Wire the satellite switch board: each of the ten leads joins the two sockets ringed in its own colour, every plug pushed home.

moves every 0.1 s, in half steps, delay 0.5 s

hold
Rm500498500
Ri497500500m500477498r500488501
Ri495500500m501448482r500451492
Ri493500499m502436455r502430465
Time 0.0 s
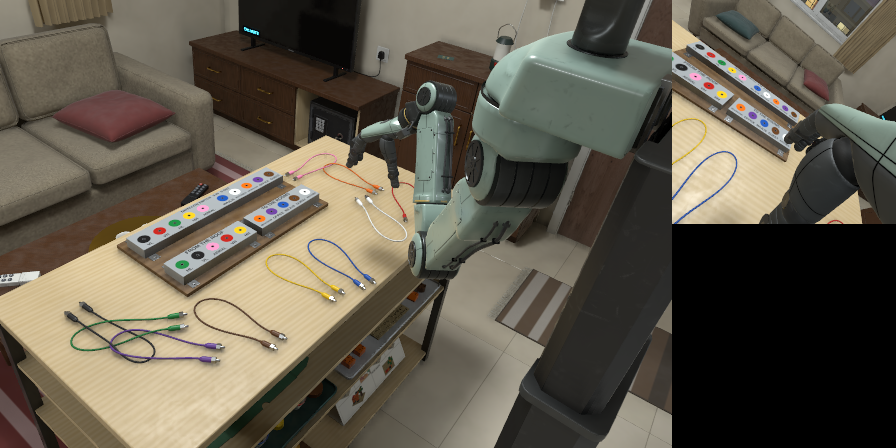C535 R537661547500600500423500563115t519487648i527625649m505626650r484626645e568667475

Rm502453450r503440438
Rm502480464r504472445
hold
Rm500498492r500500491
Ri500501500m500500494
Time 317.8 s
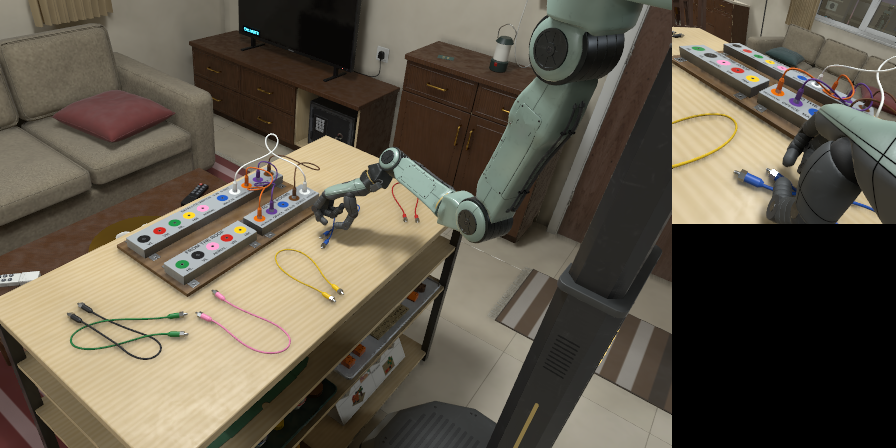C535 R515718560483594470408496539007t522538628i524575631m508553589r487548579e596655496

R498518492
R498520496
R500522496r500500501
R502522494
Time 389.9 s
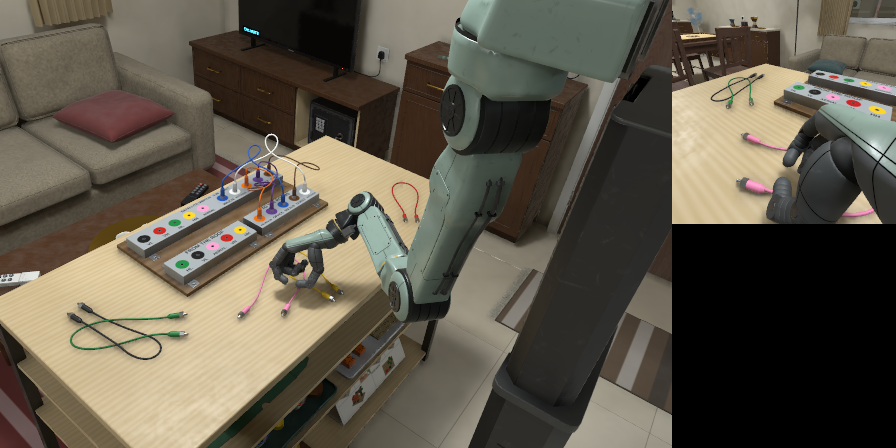C535 R492716495481583448405497530007t522538628i524575631m508553589r486548580e555662437

R497524482
R498522494500502500500
R500522496
R500514496
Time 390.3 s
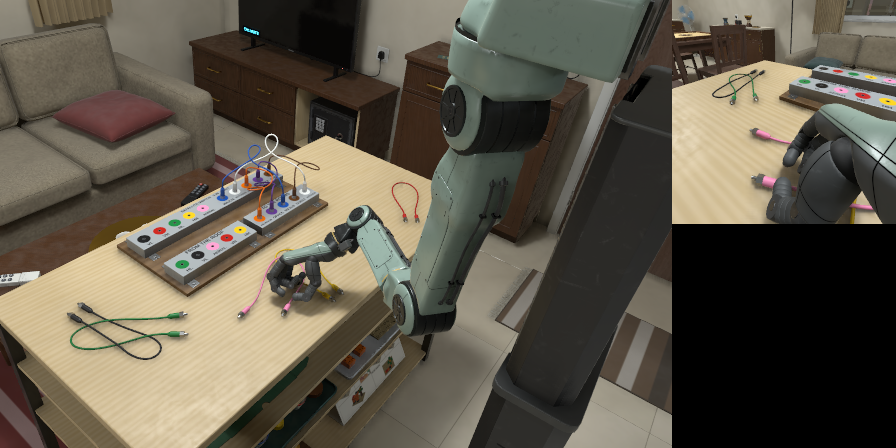C535 R491722487479583448406497535007t522538628i524575631m508553589r486548580e556663430

Rt499501501i500498500
Rt499504501i501495500
hold
Ri501495500
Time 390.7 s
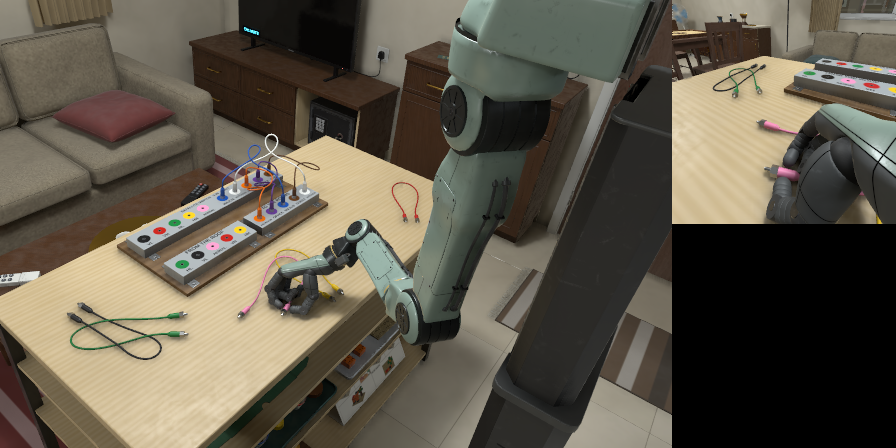C535 R490727484477583449407497537007t523538628i524575631m508553589r486548580e557664426

Ri500495500
Rt499497501i500499500
Rt499502499i501496498m500499499r500500498
Rt499507497i501492495m500500496r500500496
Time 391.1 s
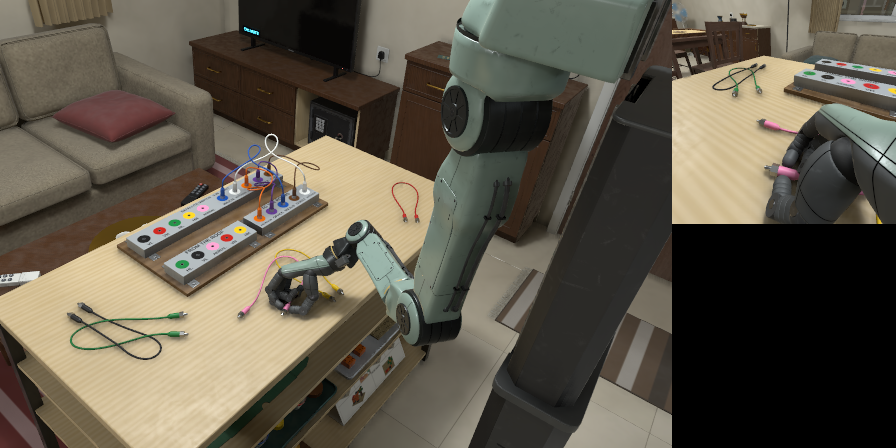C535 R490727484477584450407497537003t524540628i524572631m508553589r486548580e557664426

Rt500511496i502489494
R502504496m500500496r501500496
R500494496m500500496r501500496
R500486498m500500496
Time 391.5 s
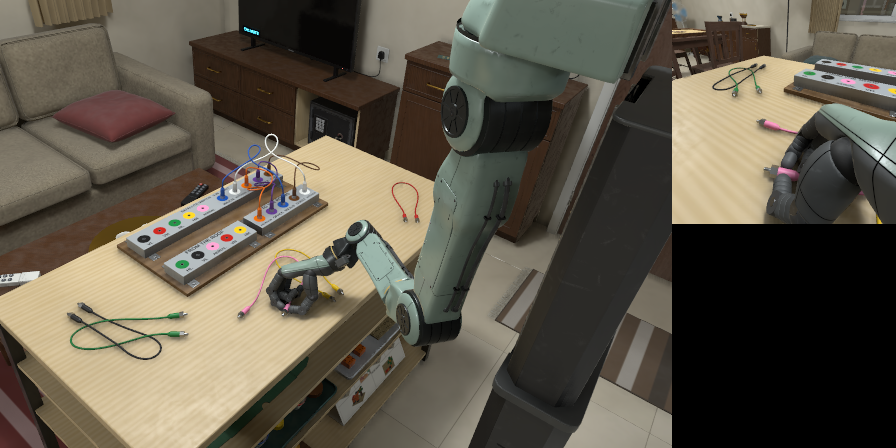C535 R490727484477584450407497537001t524541628i524569631m508553589r486548580e557664425

R500476500t500509496i501492496m500500496r500500497
R500472500t500505498i501495498m500500496r500501497
R500474500t500504498i501496499r500501497
R500482500m500500497r500501497
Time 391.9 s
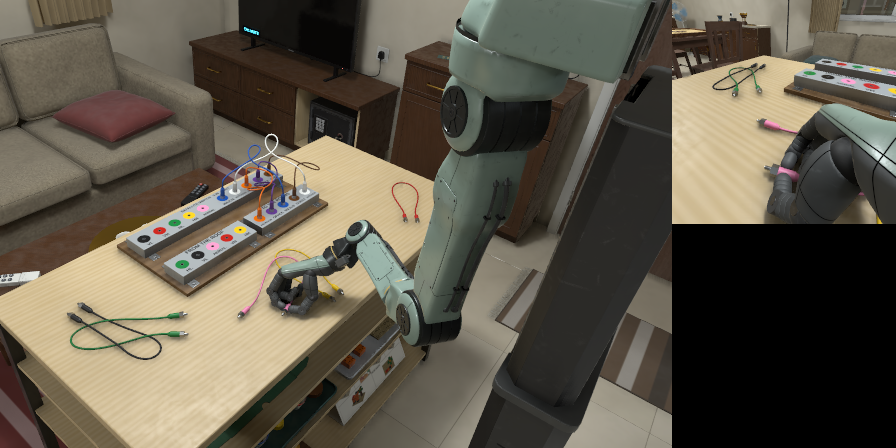C535 R490727484477584450407497537000t524542628i525567630m508553584r486548576e558664425

Rm500501497r500501497
hold
hold
R494492506506496502500r499502499
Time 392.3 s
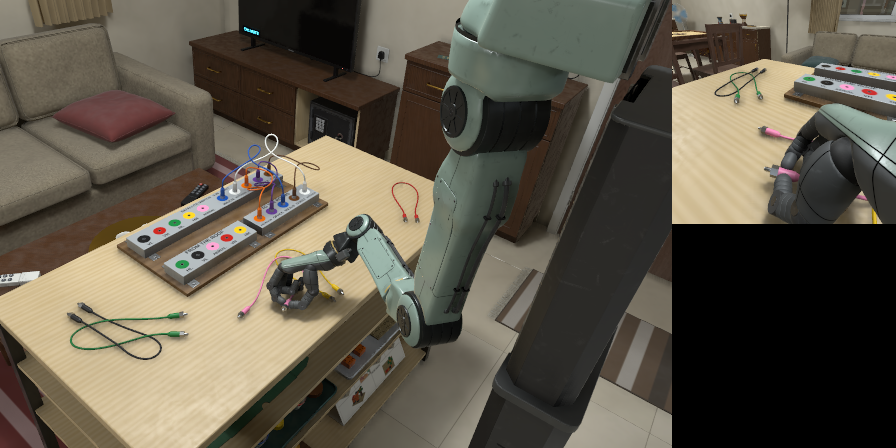C535 R490722483477583449407497537000t523542628i525567630m508553579r487549572e558664424

R485482511514494505500
R477474517524490507500
R473468520529488510500
R469464522531488510500
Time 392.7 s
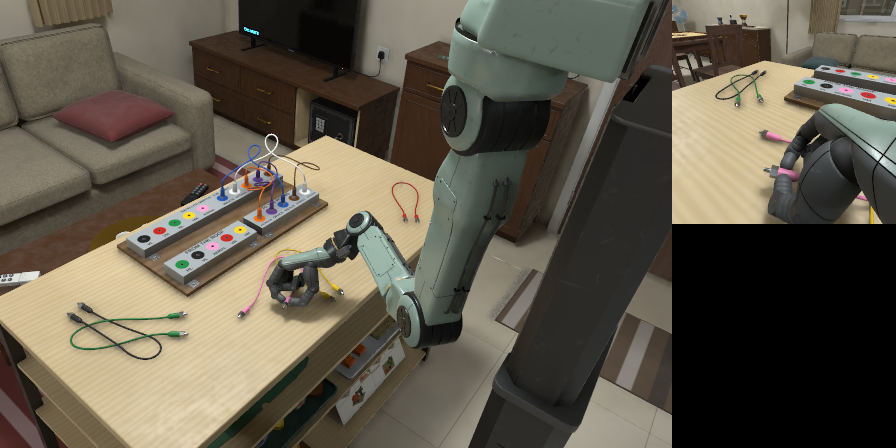C535 R490720483477583449407498537000t523542628i525567631m508554576r487550568e558664424

R469466522531488510500t500505498i500495497
R469468522531486510500t501506497i501494496
R469472522531486510500t500507497i501493496
R469474524531488510500t501509496i502492496
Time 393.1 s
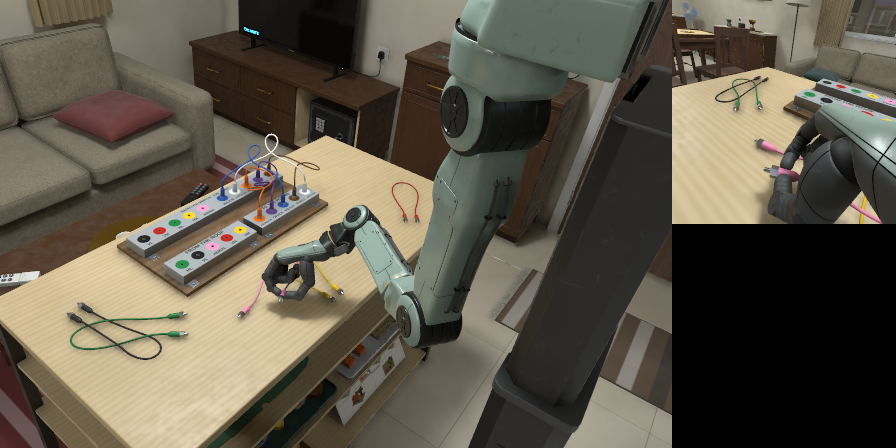C535 R486716487477588459405489530000t523542628i525567631m508554576r486552567e558664424

R469476522531488510500t501510496i502491496
R469476524531488510500t501511495i502490495
R467478524531488510500
R469482522531488510500t501512495i501489495
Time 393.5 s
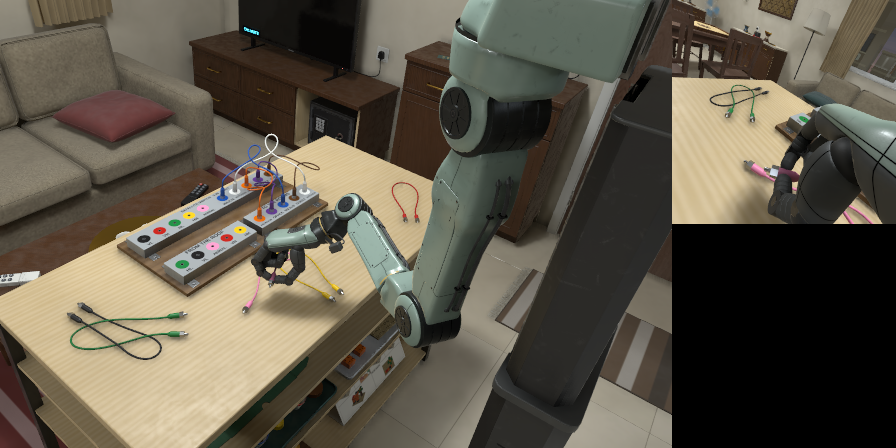C535 R479709493473594479404477516000t523542628i525567630m508554576r486552567e557664425

R469486520532488508500
R471488520532488508500
R473488520532488508500
R473490518532488508500
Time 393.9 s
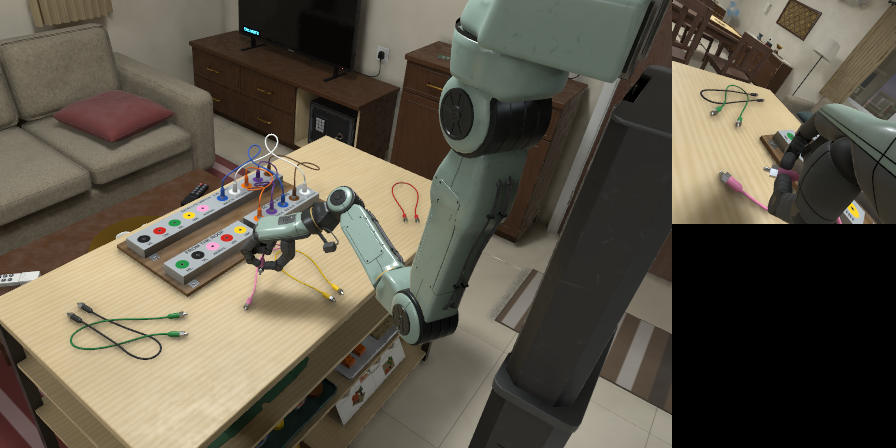C535 R472704499468595499405468500000t523542629i526566630m508554576r486552567e556664427

R473492518534488508500t501508496i501493496
R475494519534488508500t501509495i502492495
R475496519532488508500t501511495i502491495
R473496518532488508500t501509495
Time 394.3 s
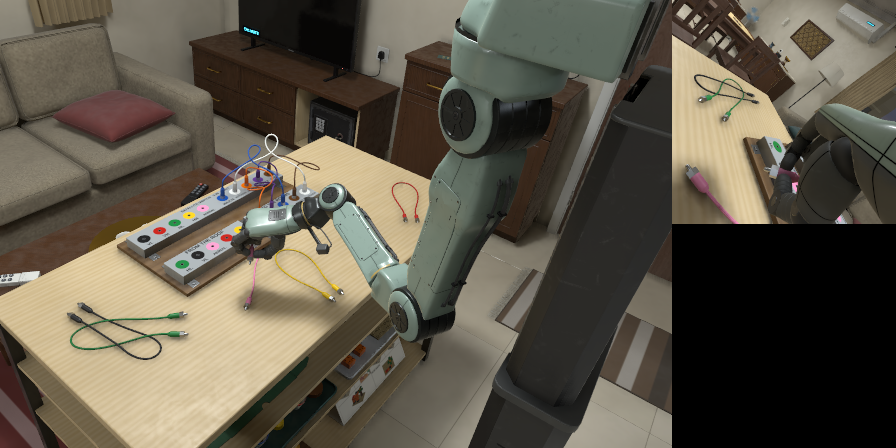C535 R465701505461590519408464483000t523542629i525566631m508554576r486552567e555663428

R473496520534488508500t501506497i501495497
R473498520534490508500t501505497
R471500518534490508500
R471502518534488506500
